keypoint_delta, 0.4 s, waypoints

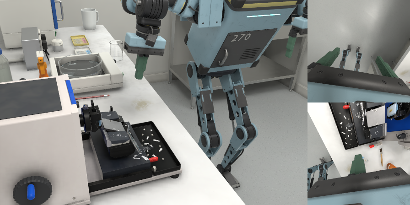R -35 384 832, -17 98 -7, -92 -19 -35, 0. L 538 361 1007, 0 100 0, -94 0 -35, 110. Camera 615, 1 50 87, 100 -3 0

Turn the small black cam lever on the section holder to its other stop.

R471552483489499495482494492 L500500500
